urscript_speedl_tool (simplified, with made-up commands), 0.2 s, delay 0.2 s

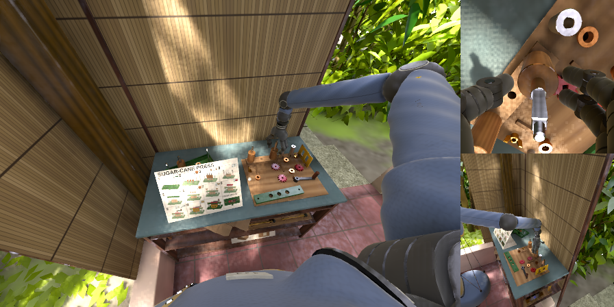R 306 741 762, 1 100 0, 71 0 -71, 56, tips 0 -40 177, 15 39 178, -15 38 178. Base. Head -13 46. Camera 867, 0 72 69, 100 0 0

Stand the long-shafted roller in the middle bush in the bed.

speedl(in_tool([-0.003, 0.003, 0.013, 0.00, 0.00, 0.00]), a=5)
rq_move(162)
set_thumb([0.000, 0.000, 0.000])
set_index([0.000, 0.000, 0.000])
set_middle([0.000, 0.000, 0.000])
set_base([0.000, 0.000, 0.00])
set_head([0.00, 0.00])
